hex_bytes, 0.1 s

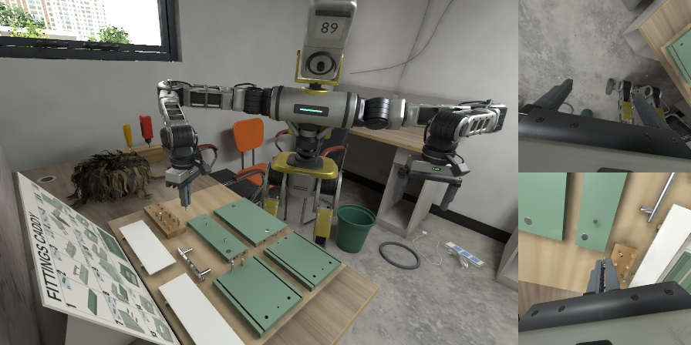R -199 432 673, 0 100 0, -31 0 -95, 5. L 455 342 594, 0 100 0, -97 0 24, 110. Base. Camera 533, 3 43 90, 100 -6 0

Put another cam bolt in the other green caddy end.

92F81E7FF800800800FFF800800800800800800000800800800
